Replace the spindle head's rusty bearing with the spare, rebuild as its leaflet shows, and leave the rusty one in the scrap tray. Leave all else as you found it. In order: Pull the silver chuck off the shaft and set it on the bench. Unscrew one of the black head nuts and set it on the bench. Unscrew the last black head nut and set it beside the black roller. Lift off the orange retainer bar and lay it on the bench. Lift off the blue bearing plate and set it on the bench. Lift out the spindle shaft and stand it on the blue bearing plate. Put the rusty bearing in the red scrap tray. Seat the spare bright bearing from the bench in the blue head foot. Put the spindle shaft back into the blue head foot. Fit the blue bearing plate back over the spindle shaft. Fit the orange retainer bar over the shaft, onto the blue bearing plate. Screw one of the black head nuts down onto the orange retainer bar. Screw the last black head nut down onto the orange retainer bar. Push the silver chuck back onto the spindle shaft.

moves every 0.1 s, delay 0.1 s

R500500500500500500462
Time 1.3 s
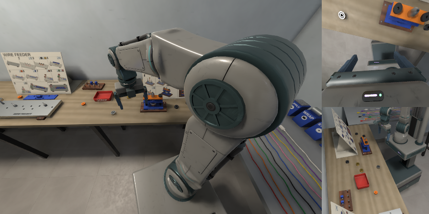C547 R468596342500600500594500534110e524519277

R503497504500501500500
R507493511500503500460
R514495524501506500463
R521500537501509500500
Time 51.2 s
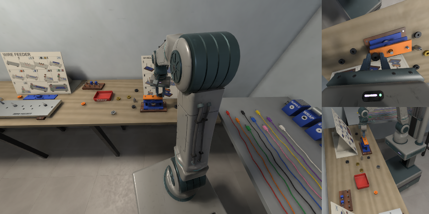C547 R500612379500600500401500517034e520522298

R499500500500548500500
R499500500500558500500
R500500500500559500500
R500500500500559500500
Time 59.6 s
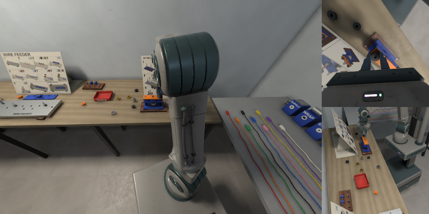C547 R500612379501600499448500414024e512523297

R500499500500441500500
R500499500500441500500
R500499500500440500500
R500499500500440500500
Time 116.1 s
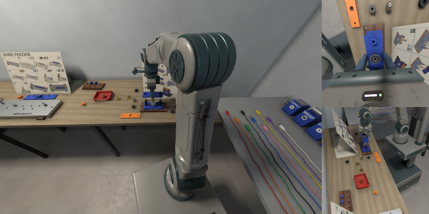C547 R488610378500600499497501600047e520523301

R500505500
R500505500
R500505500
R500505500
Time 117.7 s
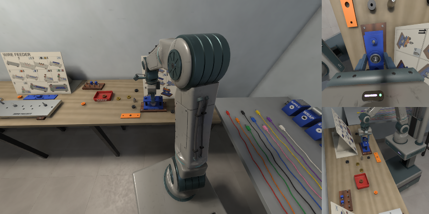C547 R488619378500600500497500600047e519524304

R500505500
R500505500
hold
R500500500
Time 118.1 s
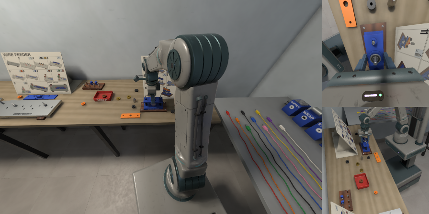C547 R488621378500600500497500600047e519524305

hold
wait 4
R500500500500500500514
hold
hold
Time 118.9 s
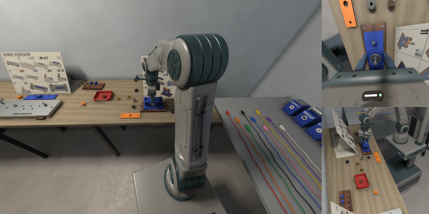C547 R488621378500600500497500600049e519524305

hold
R500499500
R500491499
R499481499
R491471495
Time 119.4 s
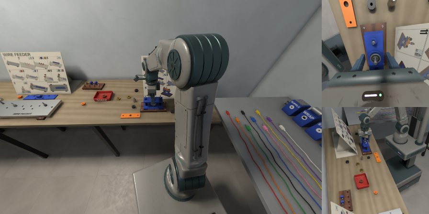C547 R488619378500600499497501600061e519524304

R480467490500500500494
R468477483
R459493478499500500494
R456508476
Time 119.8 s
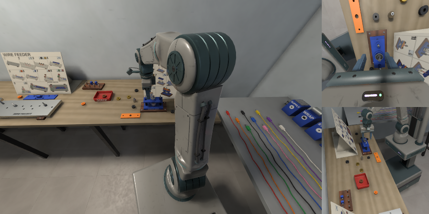C547 R480608374500600500497500600055e518522299

R457517477
R460524478500500500500
R463530480
R471536484
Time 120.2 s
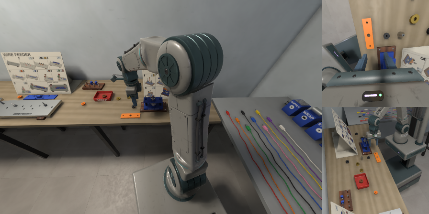C547 R462614364501600499497501600049e513523300

R479541489
R488536494
R495526497
R499514499
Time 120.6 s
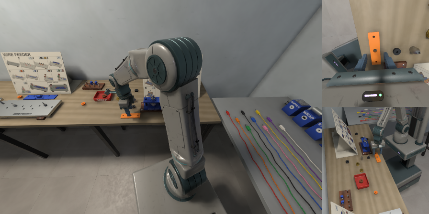C547 R452630358501600499497501600049e508526307

hold
hold
hold
R500504500
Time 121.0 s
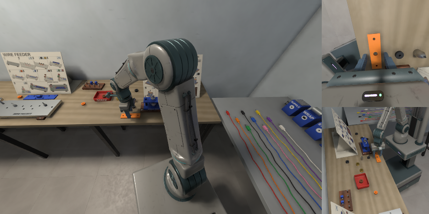C547 R452634358500600499497501600049e506527308

R500508500
R500510500
R500509500
R501506500
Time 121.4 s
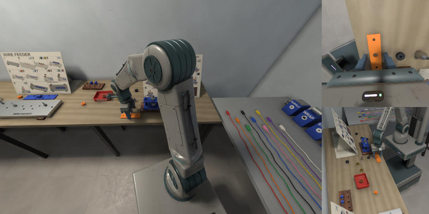C547 R452636358500600499497501600049e506528310

hold
R500501500
R500500500500500500460
R500500500500500500460
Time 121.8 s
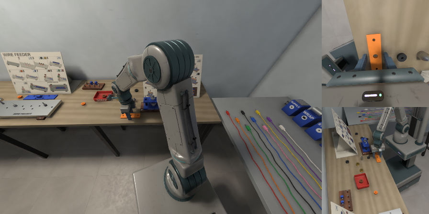C547 R452638358500600499497501600049e505528310

R500500501500500500460
R500500500500500500490
R500500500500500500490
R500500500500500500490
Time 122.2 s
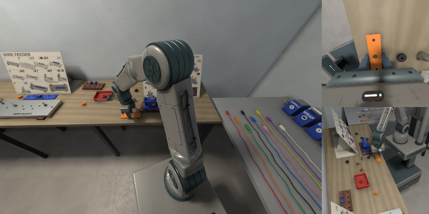C547 R452638358501600499497501600035e505528310

hold
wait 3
R500489500
R501478500
R506466502
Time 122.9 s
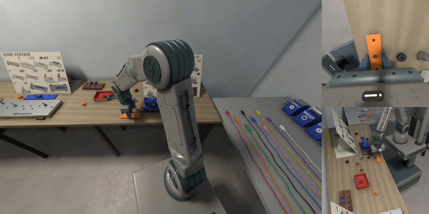C547 R452637358501600499497501600035e506528310

R511459506
R519457511
R527461515
R534468518
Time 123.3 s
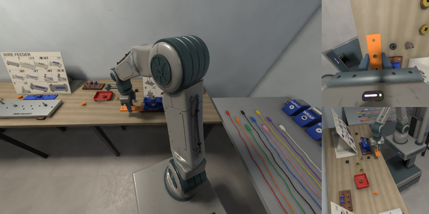C547 R456620361500600499497501600035e511524303

R538473520
R540477522
R541481522
R541488522
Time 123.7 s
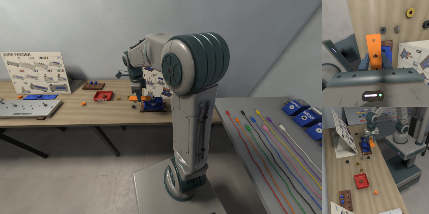C547 R472608369500600499497501600035e517523299

R538496520
R526506514
R512513507
R504510502
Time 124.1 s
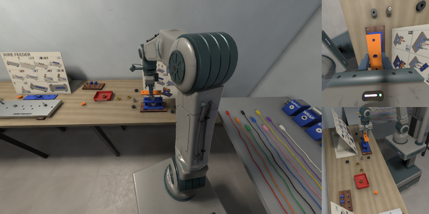C547 R487606378500600499497501600035e519523300

hold
hold
R499500500
hold
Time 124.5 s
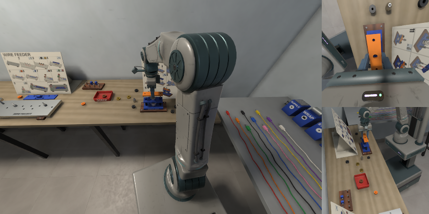C547 R488608378500600499497501600035e520523301

R500500500
R500501500
R500503500
R500505500
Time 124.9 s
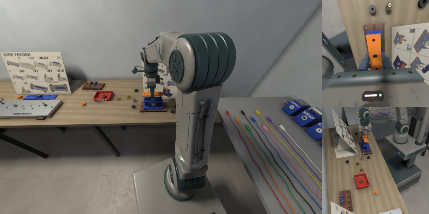C547 R488609378500600499497501600035e519523301

R501506500
R501506500
R500505500
R500505500
